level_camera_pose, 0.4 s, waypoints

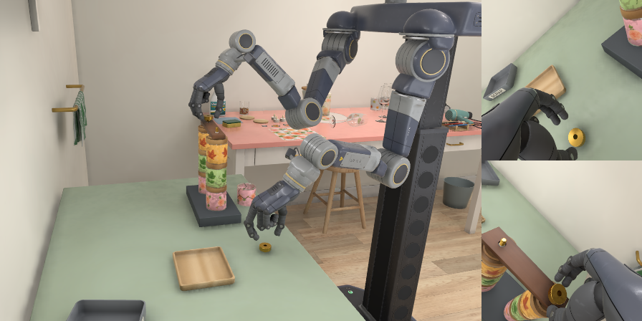R -87 267 1208, 0 100 1, -88 0 -47, 35, tips 15 22 125, 24 72 126, 7 72 126, -10 41 64, -21 39 58. L 78 491 909, 0 100 0, 97 -1 26, 41, tips 15 -19 124, 24 -75 125, 6 -75 125, -10 -41 66, -22 -39 60. Base. Camera 1344, 1 32 95, 100 -3 0
R478567552500600501412500453035t500500500i500500500m500500500r500500500l500500500 L519623477500600500597499526041t500500500i500500500m500500500r500500500l500500500 B500500500

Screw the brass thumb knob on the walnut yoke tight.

R478567552500600500480500402022t500507500i500494500m500494500r500500502l500500502 L520623477500600500597500526042
